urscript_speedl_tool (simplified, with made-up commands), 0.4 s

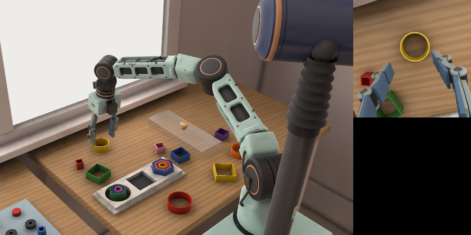R -206 895 1304, -9 99 8, 71 0 70, 73. Base. Camera 970, 3 52 85, 100 -7 0

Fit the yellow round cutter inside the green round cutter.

speedl(in_tool([0.048, 0.024, 0.018, 0.00, -0.02, 0.00]), a=5)
rq_move(120)
set_base([0.000, 0.000, 0.000])
